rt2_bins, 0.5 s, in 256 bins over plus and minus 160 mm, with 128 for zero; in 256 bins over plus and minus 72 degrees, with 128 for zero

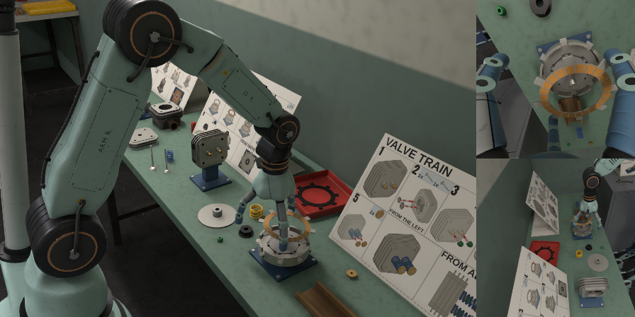R 404 -21 108, 0 -1 -100, 71 -71 1, 142, tips 0 -78 147, 72 36 146, -71 35 146. Base. Camera -111 -691 769, 46 73 -50, 85 -53 1

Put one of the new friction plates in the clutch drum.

0 129 135 100 128 128 128 26 128 128 128 128 128 128 128 128 128 128 128 128
